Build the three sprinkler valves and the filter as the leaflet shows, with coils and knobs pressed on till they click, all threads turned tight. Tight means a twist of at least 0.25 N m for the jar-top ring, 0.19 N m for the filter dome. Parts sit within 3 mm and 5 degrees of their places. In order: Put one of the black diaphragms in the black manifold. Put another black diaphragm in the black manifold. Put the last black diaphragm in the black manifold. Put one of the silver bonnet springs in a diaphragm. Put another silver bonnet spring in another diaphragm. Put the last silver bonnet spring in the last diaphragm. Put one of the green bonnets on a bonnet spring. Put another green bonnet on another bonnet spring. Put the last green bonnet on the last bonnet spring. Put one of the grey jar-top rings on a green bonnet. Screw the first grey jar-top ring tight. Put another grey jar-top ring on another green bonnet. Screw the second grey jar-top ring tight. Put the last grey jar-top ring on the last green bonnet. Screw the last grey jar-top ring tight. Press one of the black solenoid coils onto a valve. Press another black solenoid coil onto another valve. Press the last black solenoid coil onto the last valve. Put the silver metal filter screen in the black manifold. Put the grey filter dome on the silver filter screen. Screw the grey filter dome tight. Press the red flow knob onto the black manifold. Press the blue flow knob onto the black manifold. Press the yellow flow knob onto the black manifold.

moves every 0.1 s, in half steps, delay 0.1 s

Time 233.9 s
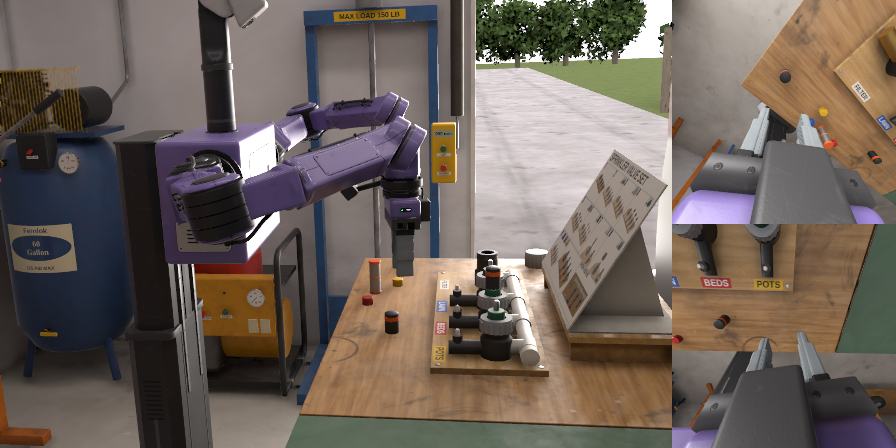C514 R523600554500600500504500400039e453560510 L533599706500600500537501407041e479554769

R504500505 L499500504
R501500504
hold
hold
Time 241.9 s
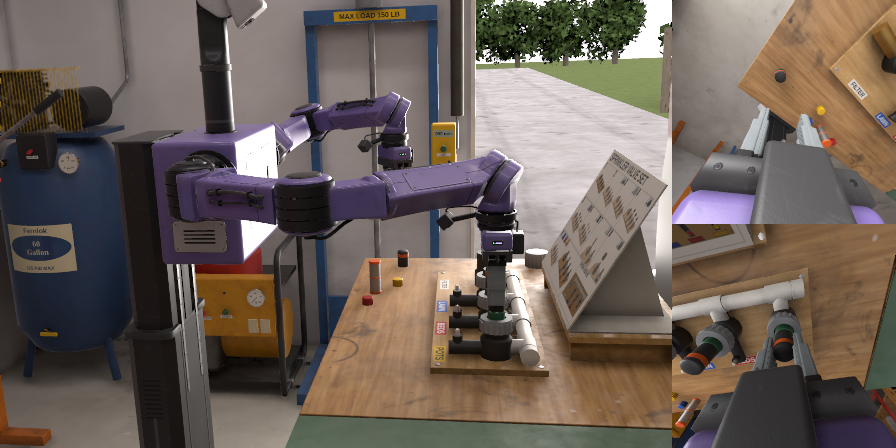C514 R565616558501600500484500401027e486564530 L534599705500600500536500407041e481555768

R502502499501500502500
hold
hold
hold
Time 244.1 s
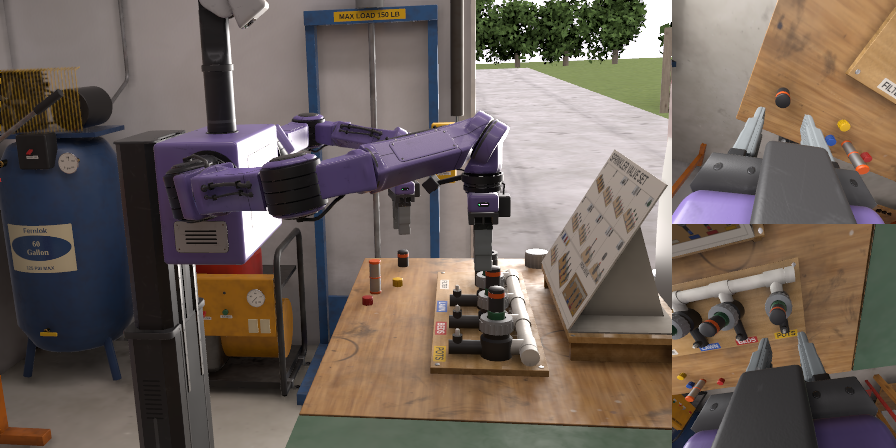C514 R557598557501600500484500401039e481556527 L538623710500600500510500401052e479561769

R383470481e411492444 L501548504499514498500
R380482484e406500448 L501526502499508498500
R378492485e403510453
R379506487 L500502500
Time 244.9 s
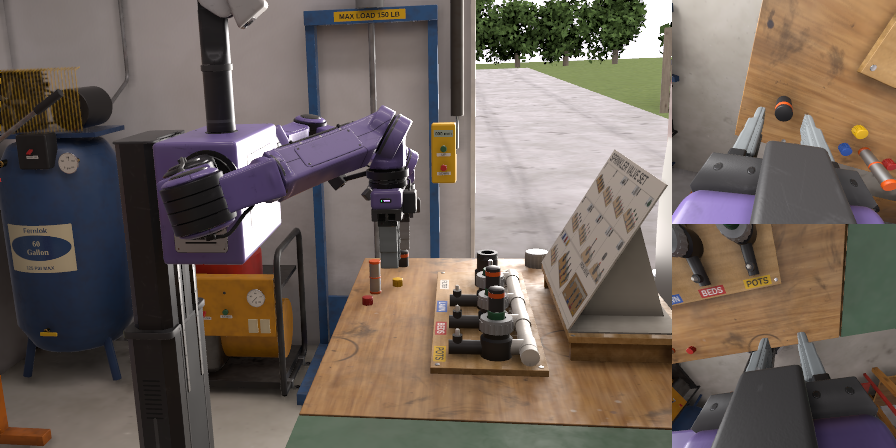C514 R517596552501600500484500401039e448557510 L538631711500600500501500400052e480562769

R456524500
R475516500
hold
hold
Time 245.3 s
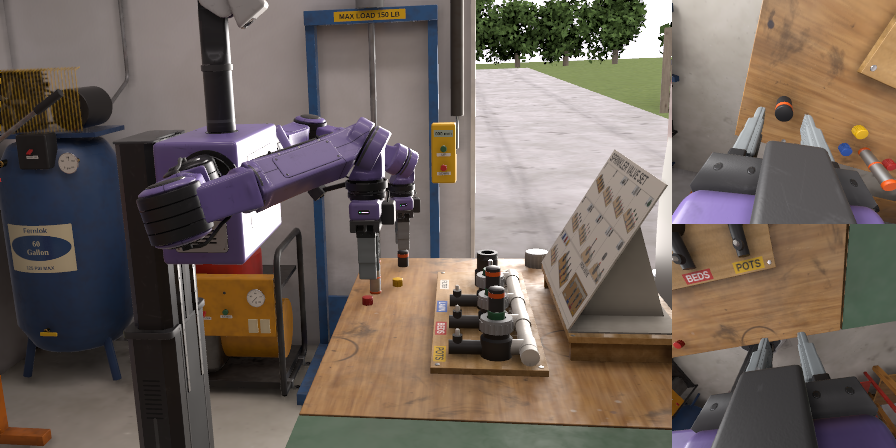C514 R510600552501600500484500401039e439560508 L538631711500600500501500400052e480562769

hold
L500514500
L500528500
L500540500
L500540500
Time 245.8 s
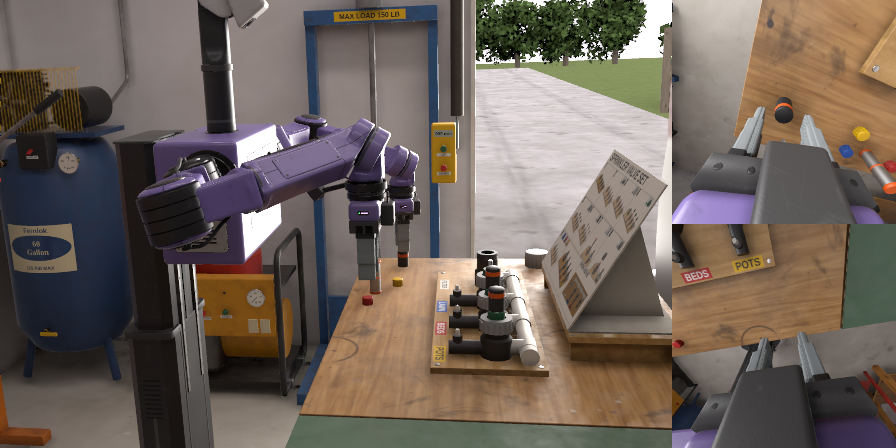C514 R510600552500600500484500401039e439560508 L538633711500600500501500400052e480562769

L500534500
L500524500
L500514500
hold
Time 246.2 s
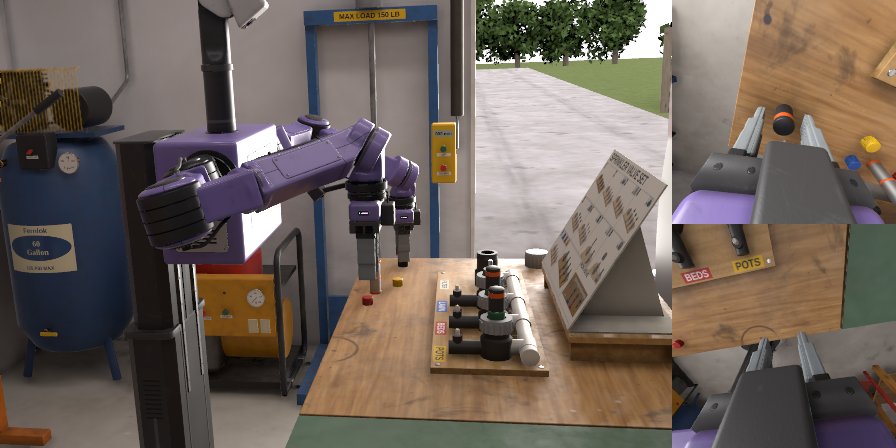C514 R510600552500600500484500401039e439560508 L538640711500600500501500400052e482563769

hold
L500498500500500500460
L500498500500500500460
L500498500500500500460
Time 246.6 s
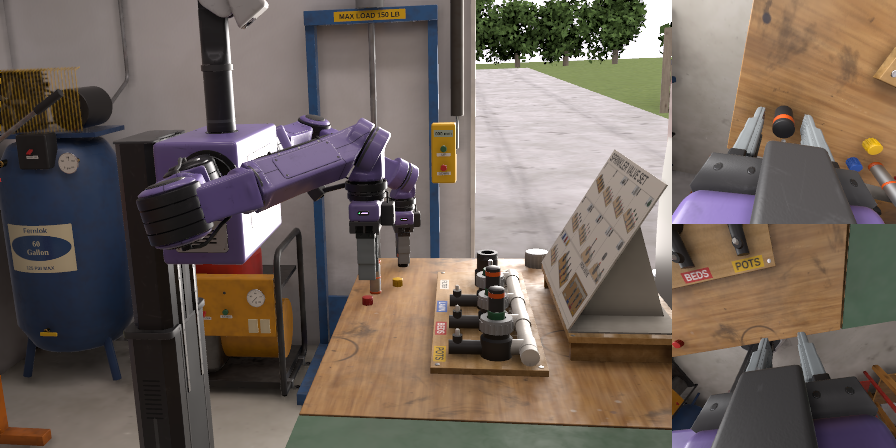C514 R510600552500600500484500401039e439560508 L538641711500600500501500400047e482563769

L500500500500500500490
L500500500500500500490
L500500500500500500490
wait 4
L501484497
L503468490500502500500
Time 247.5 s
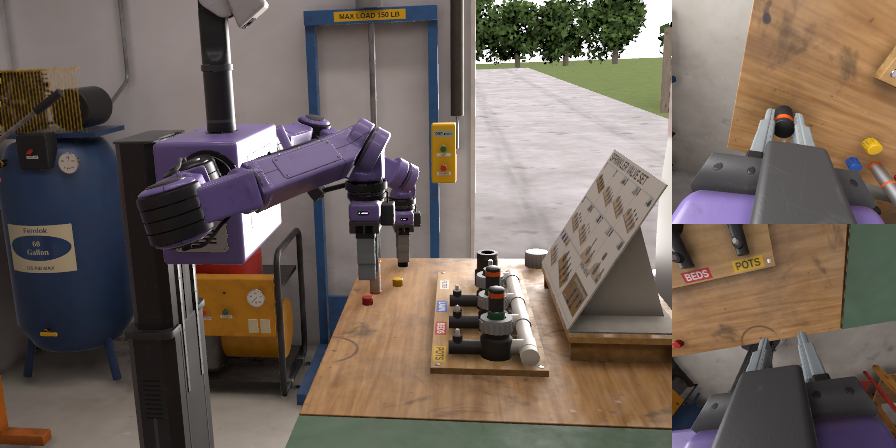C514 R510600552500600500484500401039e439560508 L538640711500600500501500400027e482563768

L512452468500504500500
L520446442500508500500
L535442416500510500500
L541444399500512500500e587454438
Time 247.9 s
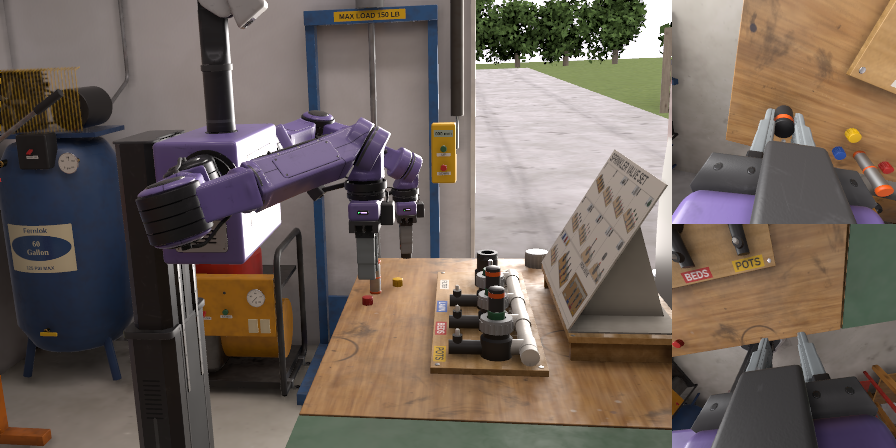C514 R510600552500600500484500401039e439560508 L541632704500600500498500400027e486560767

L545446391500512500500
L544450388500512500500
L545452385498512501500
L547456384497512499500e571462406
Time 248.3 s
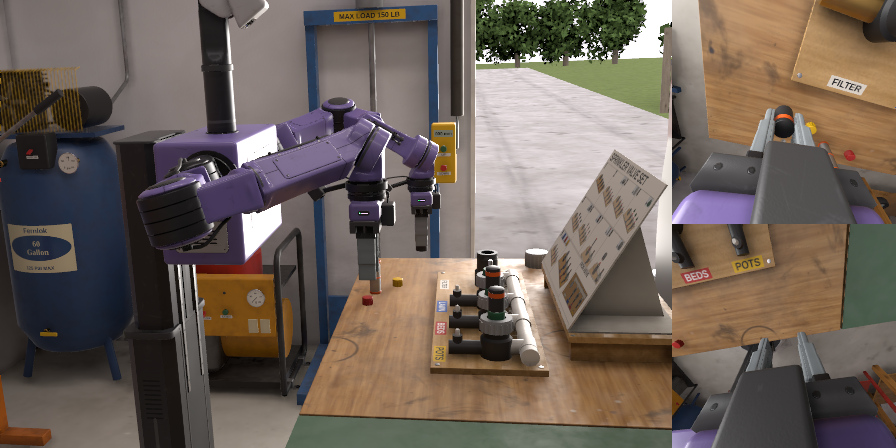C514 R510600552500600500484500401039e439560508 L549623685500600501491501400027e501551754

L547458384497514499500e564474404
L546462383499514498500e559482400
L548464382499512498500e552484393
L548468382499512498500e546488387
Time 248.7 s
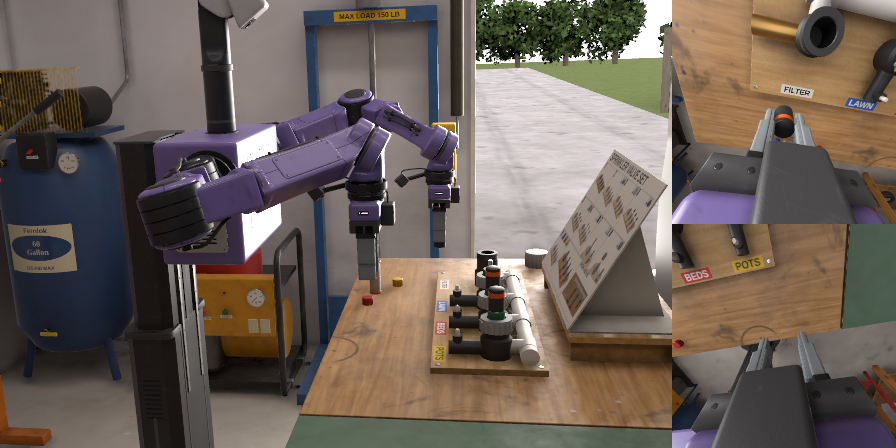C514 R510600552500600500484500401039e439560508 L557615664500600501483501402027e513545737

L548470382497512499500e539496385
L550474381497514499500e533504381
L550480381497514499500e525510375
L549486384499512498500e517518370
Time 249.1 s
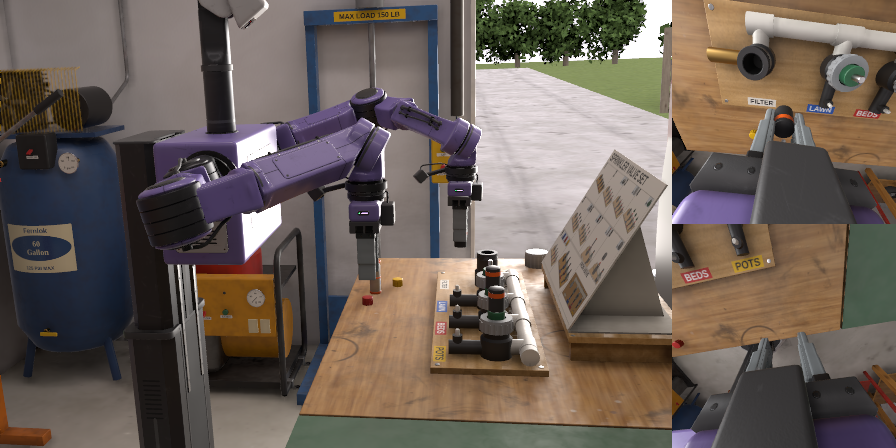C514 R510600552500600500484500401039e439560508 L566610643499600500475500403027e521544716

L543492392499510498500e508526375
L540498406499510498500e500532384
L530504428e494530409
L523506450499506498500
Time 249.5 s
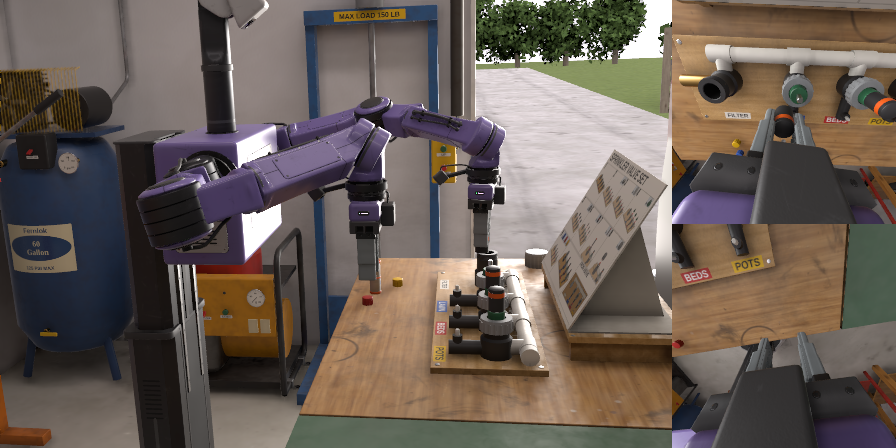C514 R510600551500600500484500401039e439560508 L573609624499600501469500405027e523548693

L514504474
hold
hold
hold
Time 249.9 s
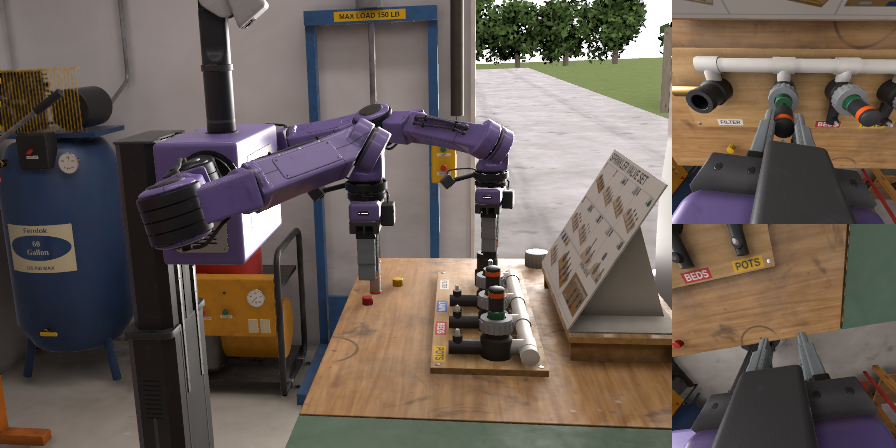C514 R510600552500600500484500401039e439560508 L575610619500600500467500406027e522551683

L501500502
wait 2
L500502500
L500504500
L500508500
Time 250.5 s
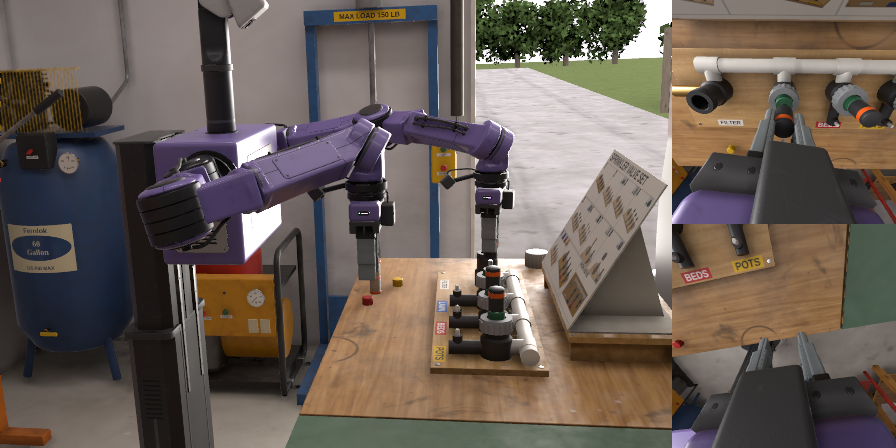C514 R510600552500600500484500401039e439560508 L575610619500600500467500406027e522551683

L500510500
L500512500
L500512500
L498512501
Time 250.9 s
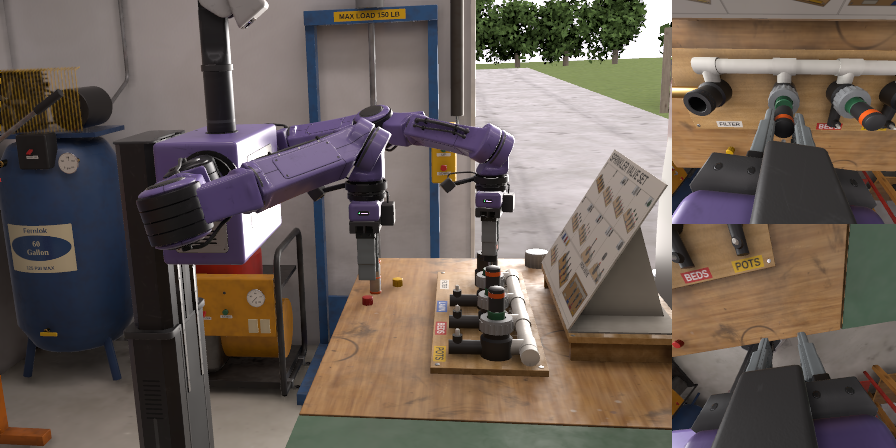C514 R510600552500600500484500401039e439560508 L576612619500600500467500406027e522552683

L498514501
L501514502
L500514500
L500512500
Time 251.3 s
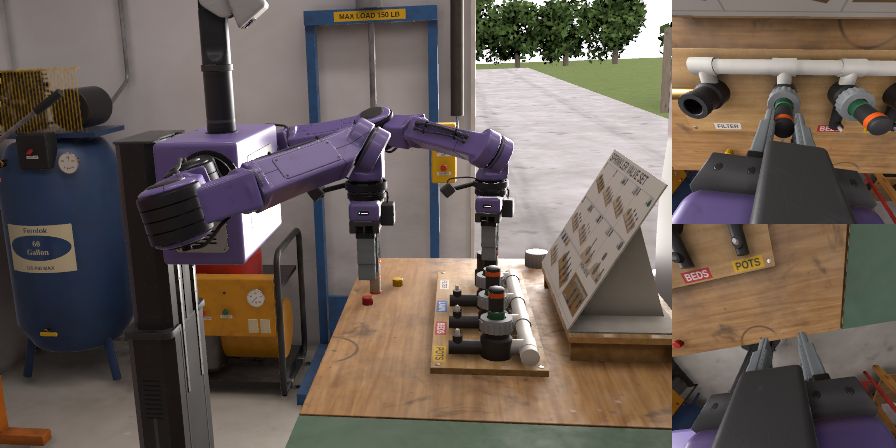C514 R510600552500600500484500401039e439560508 L576614619500600500467500406027e522553683

L500512500
L500512500
L500514500
L500518500
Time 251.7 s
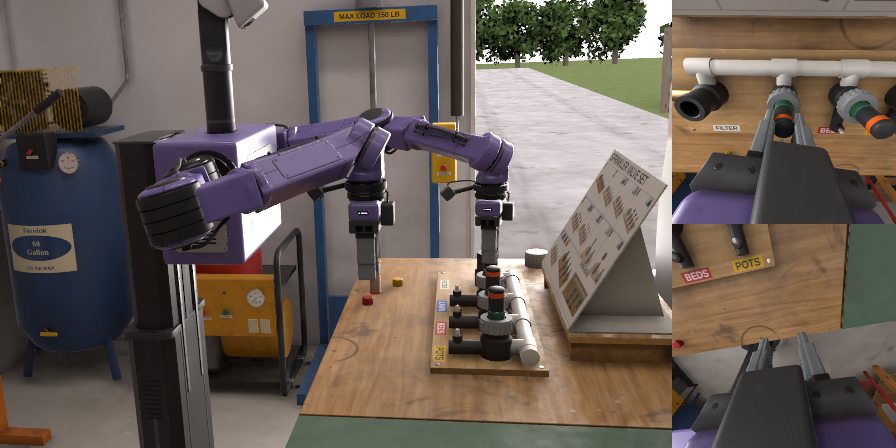C514 R509600552500600500484500401039e439560508 L576616619500600500467500406027e522554683

L500524500
L500528500
L504502499500500500500
L502502499
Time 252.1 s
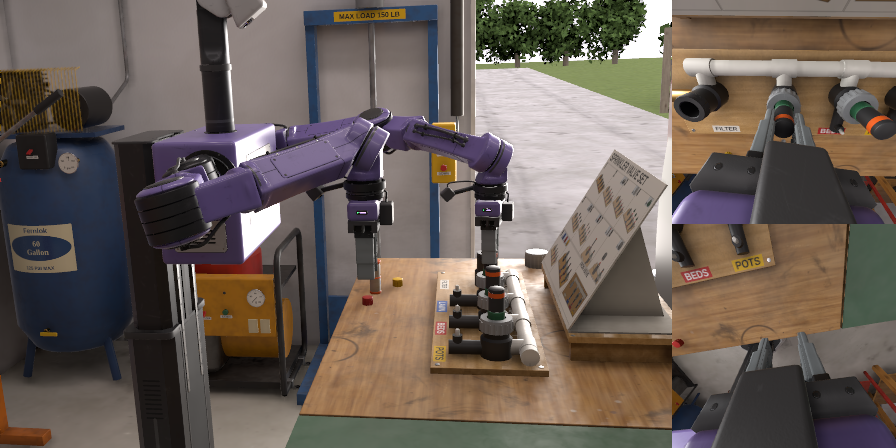C514 R509600552500600500484500401039e439560508 L576616619501600500467500406027e522554683

hold
L502502499500500500500
hold
hold
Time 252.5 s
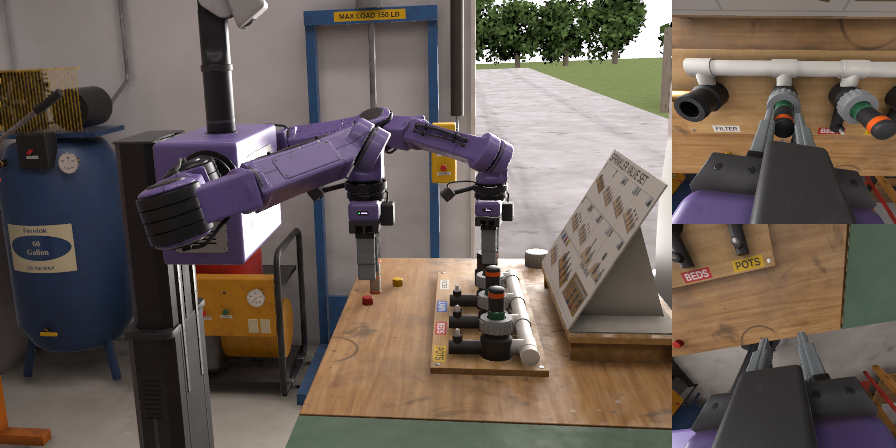C514 R509600552500600500484500401039e439560508 L576616619500600500467500406027e522553684

L500498500
L500494500
hold
hold
hold
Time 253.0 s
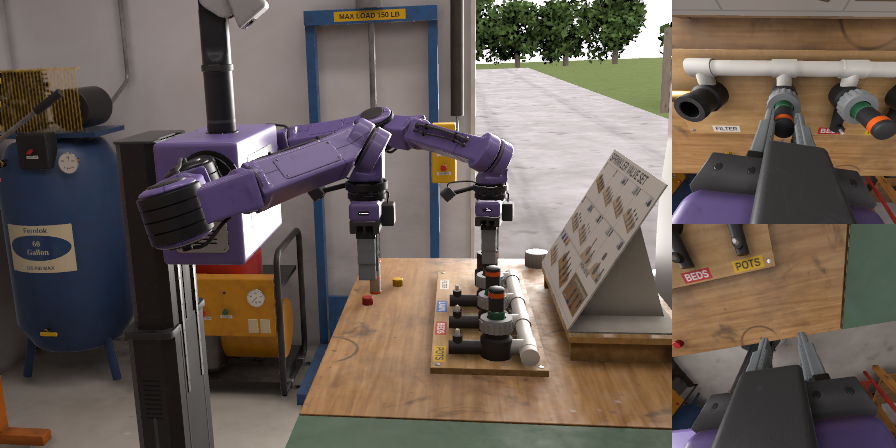C514 R510600552500600500484500401039e439560508 L576616619500600500467500406027e522553684

L500498500500500500512
hold
L498486501
L498468501
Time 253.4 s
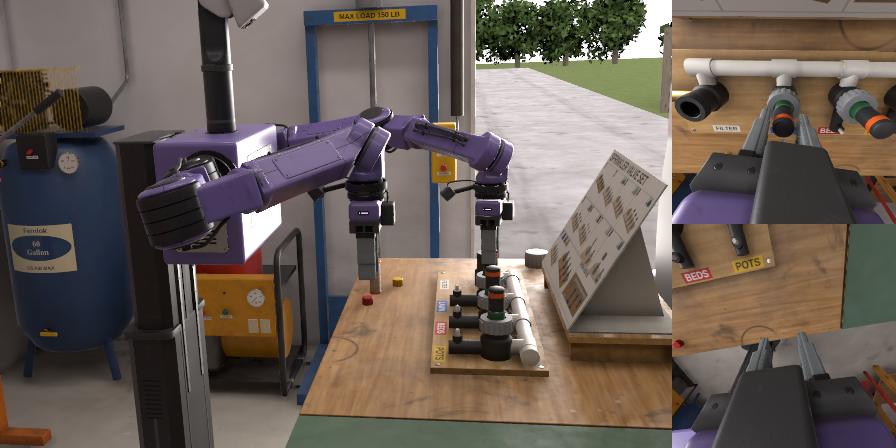C514 R510600552500600500484500401039e439560508 L576616619500600500467500406039e522553684

L500442500
L495430504
L479440518e499464534
L455464536501500502512e504464568
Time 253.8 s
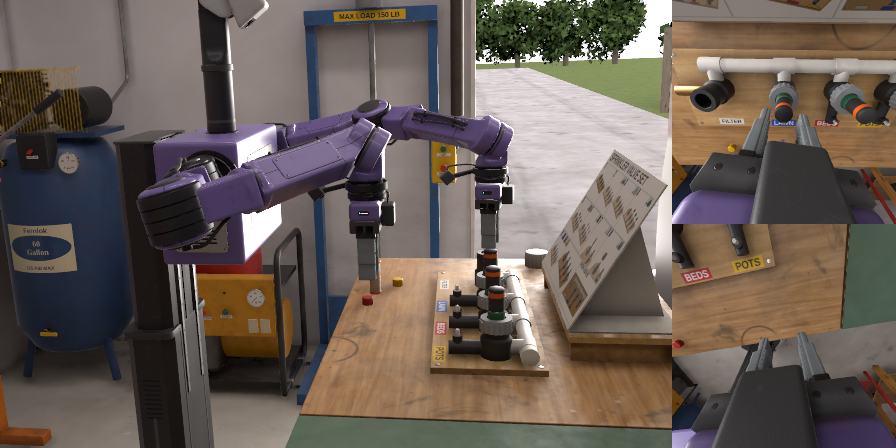C514 R510600552500600500484500401039e439560508 L575606619501600500467500406039e521549684

L432496555e505466600
L418518568e500468612
L407536574e495478614
L405542573e490486605
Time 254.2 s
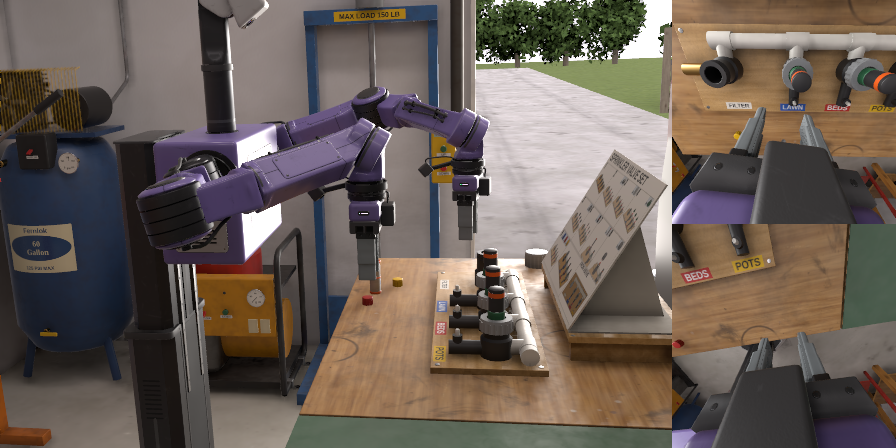C514 R510600552500600500484500401039e439560508 L564605629501600500467500406051e522542699

L403546569e484492596
L403546567e482496589
L403546567e480500583
L401544568e478502577
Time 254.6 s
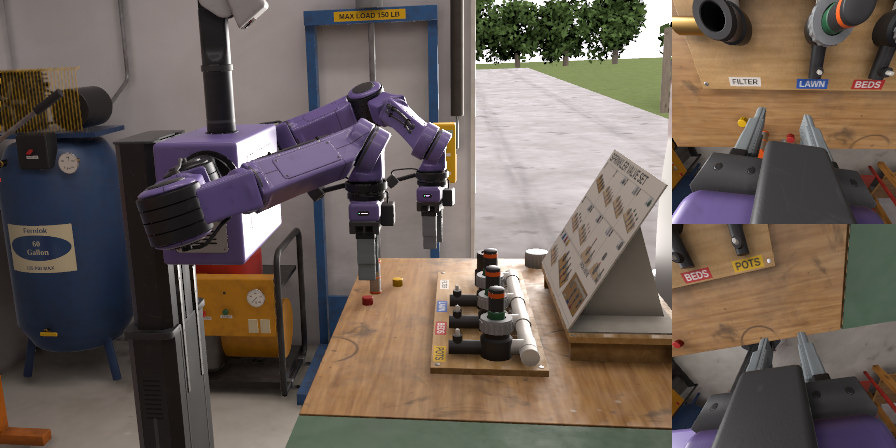C514 R510600552500600500484500401039e439560508 L547613641501600500467500406051e519540717

L400542566e475504574
L399538564e473504569
L407530555e474504560
L419522547e477504550
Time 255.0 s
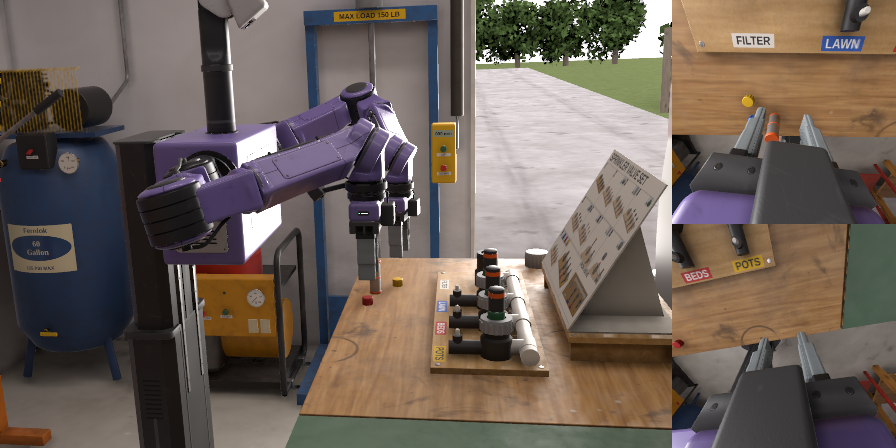C514 R510600552500600500484500401039e439560508 L529620652501600500467500406051e515541730

L436516535
L454512526
L473506514
L487502506
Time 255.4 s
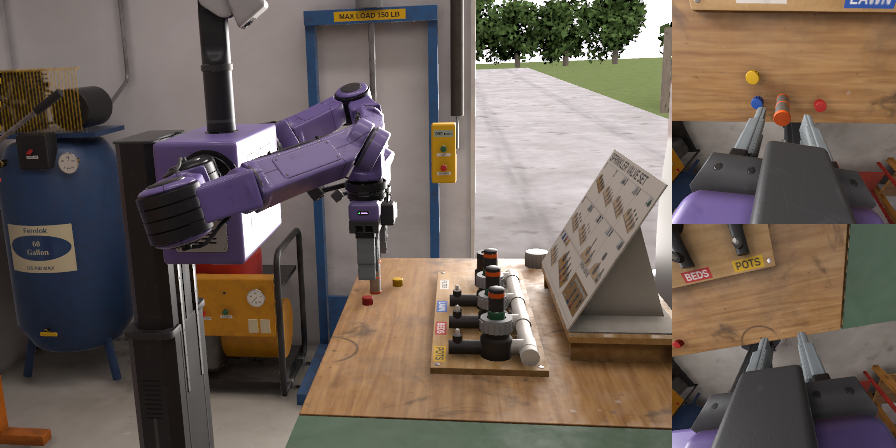C514 R510600552500600500484500401039e439560508 L519623659500600500467500406051e511541738

hold
hold
hold
L498510501
L498520501
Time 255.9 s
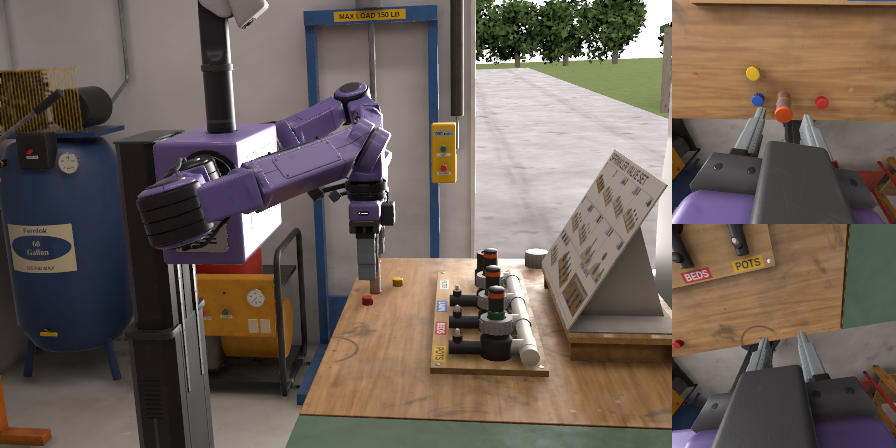C514 R510600552500600500484500401039e439560508 L518623659500600500467500406051e511541738

L498526501
L500526500
L500522500
L500516500
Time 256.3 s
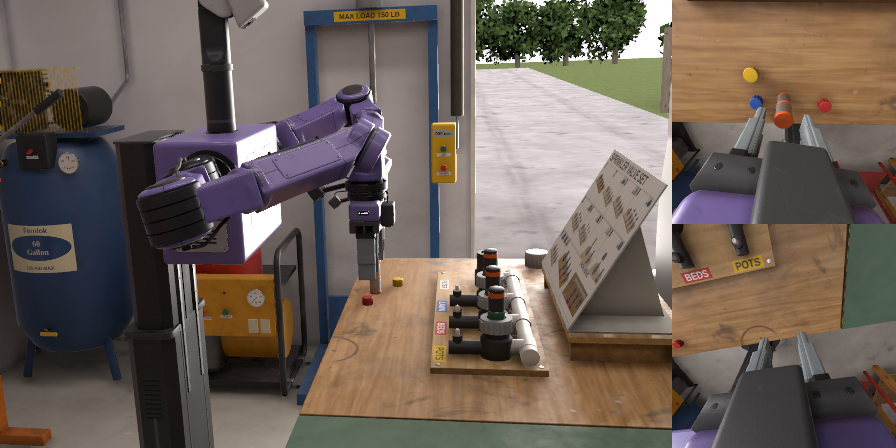C514 R510600552500600500484500401039e439560508 L517627659500600500467500406051e512542737

L500508500
hold
hold
L500500500499500498460
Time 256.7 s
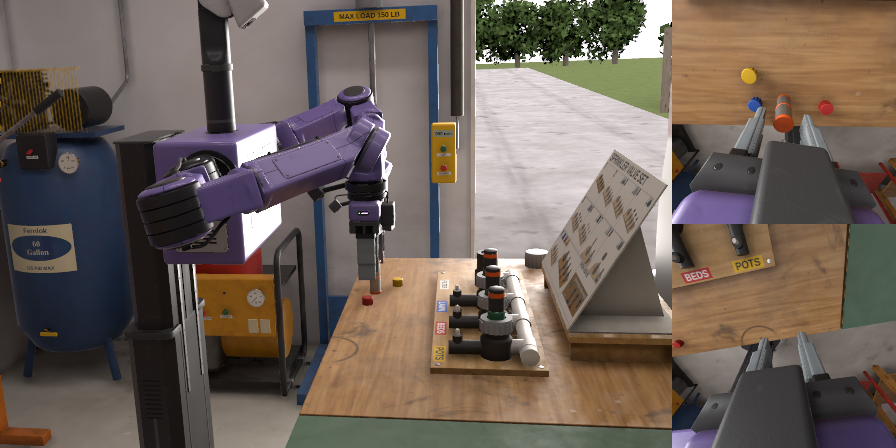C514 R510600552500600500484500401039e439560508 L517629659500600500467500406051e513543737

L500500500500500500460
L500500500500500500467
hold
hold
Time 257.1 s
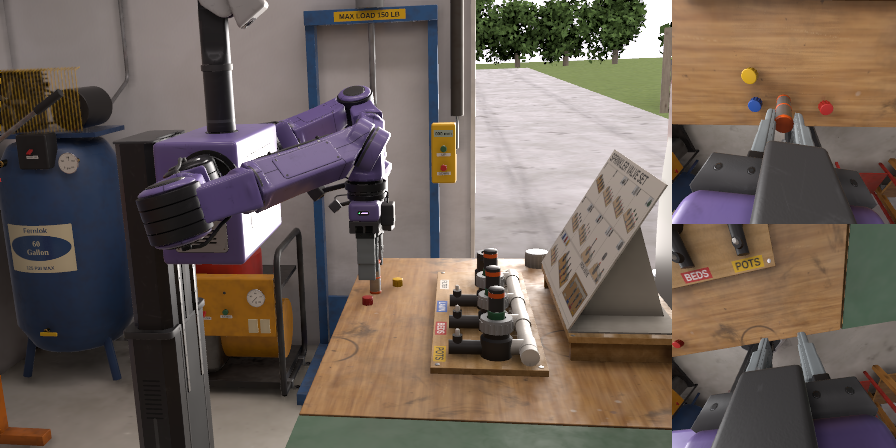C514 R510600552500600500484500401039e439560508 L517629659500600500467500406025e513543737

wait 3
L503482501e496498506
L506462500e491490510
L527438499500496500500e485478512
L552424497500494500500e486472503
L582420497500492500500e490474497
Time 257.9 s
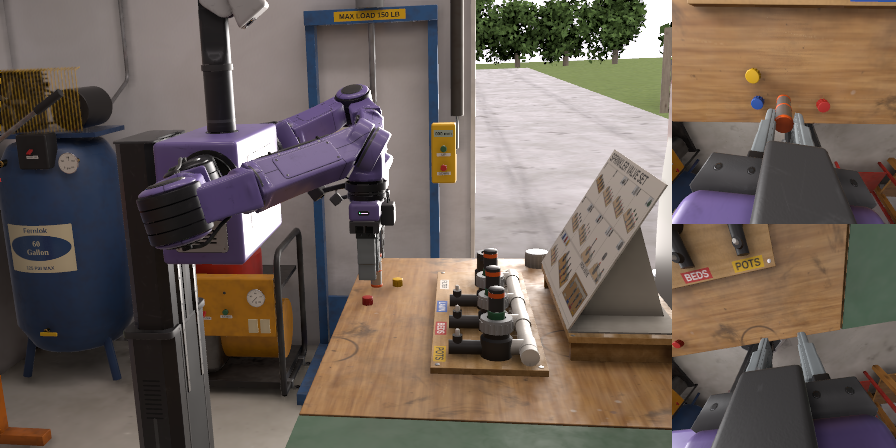C514 R510600552500600500484500401039e439560508 L519623659500600500467500405025e511542738

L602428495500490500500e499480485
L617440496500490500500e509488476
L625450495500490500500e515492465
L629458494499492498500e522498459
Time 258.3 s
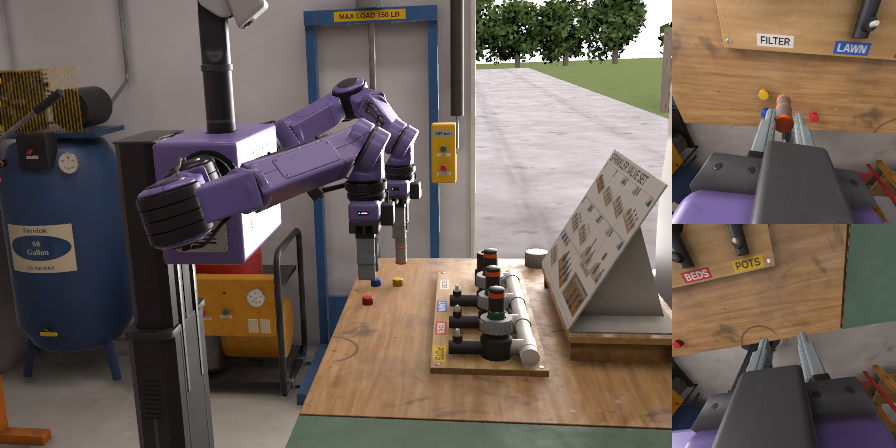C514 R510600552500600500484500401039e439560508 L535610658499600500473500404025e510538736

L629466494501490497500e527504450
L631476493501490497500e531510443
L630486496501490497500e531514436
L619496495499492498500e529520437
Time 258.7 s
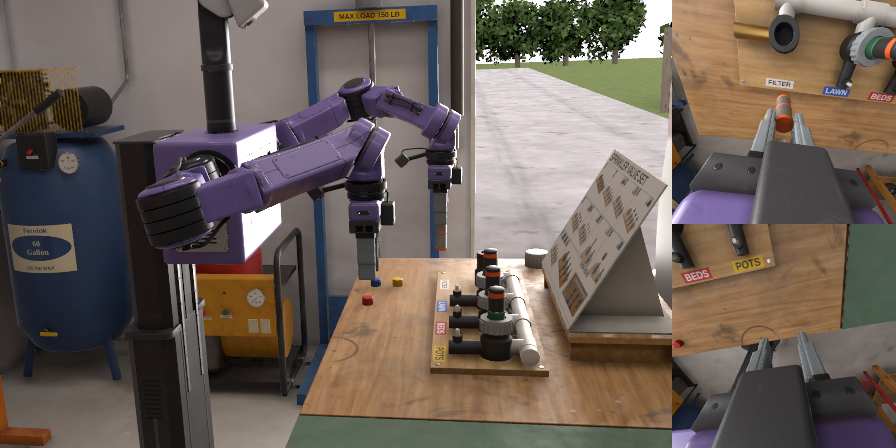C514 R510600552500600500484500401039e439560508 L558603657499600500478500402025e515538728

L604504496499494498500e526524440
L579508496499494498500e521524450
L556512498
L530510500
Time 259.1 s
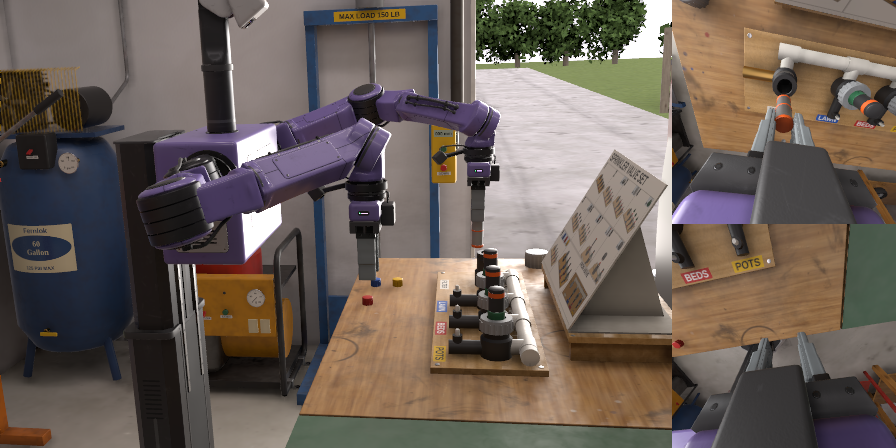C514 R510600552500600500484500401039e439560508 L578603656499600500483500401025e520542717

L513506500
hold
hold
hold
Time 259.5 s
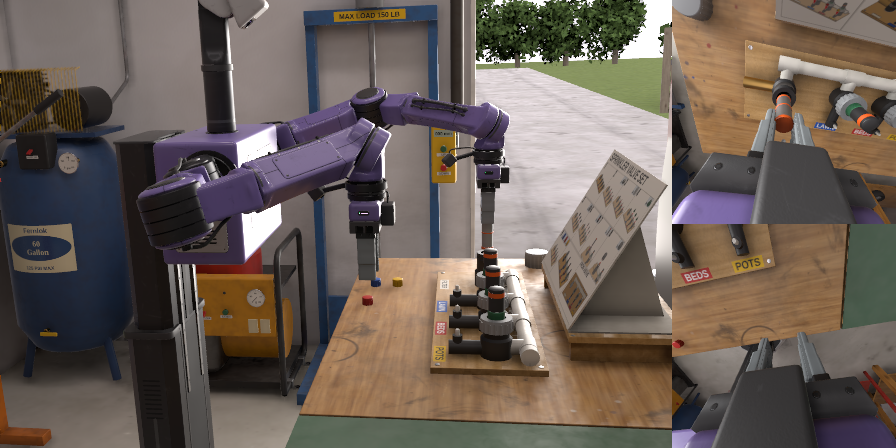C514 R510600552500600500484500401039e439560508 L582604656500600500484500401025e521543714

L500502500
L500504500
L500508500
L500510500
L500512500
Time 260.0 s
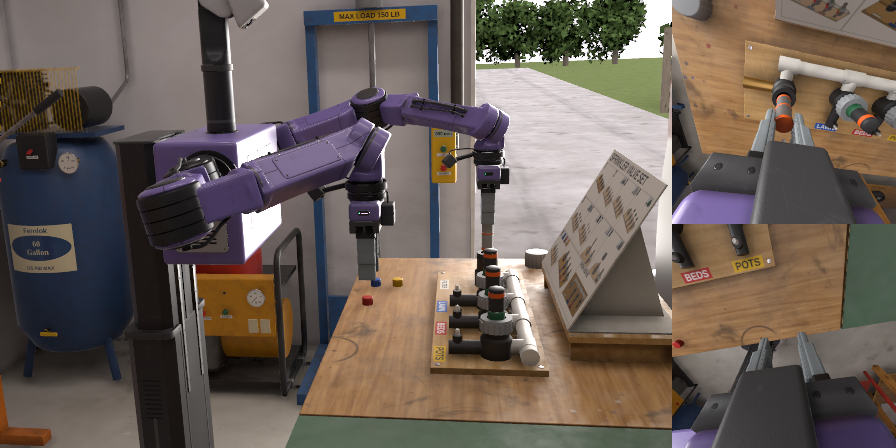C514 R510600552500600500484500401039e439560508 L582605656500600500484500401025e521544714

L500514500
L498514501
L498514501
L498514501
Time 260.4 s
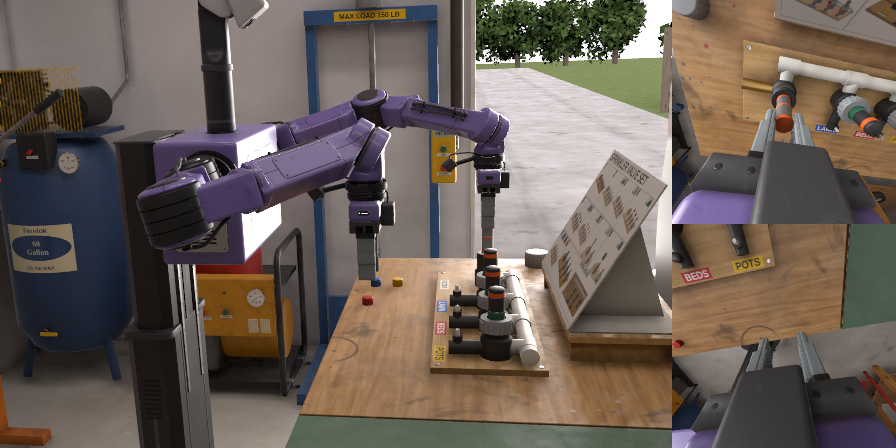C514 R510600552500600500484500401039e439560508 L582607656500600500484500401025e521544714

L500514500
L500514500
L500514500
L500514500
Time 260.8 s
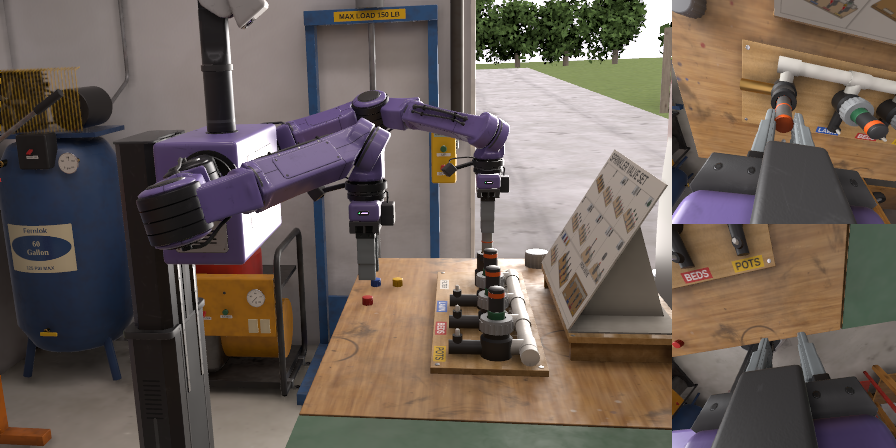C514 R510600552500600500484500401039e439560508 L582610656500600500484500401025e522545714

L500512500
L500512500
L500512500
L498514501
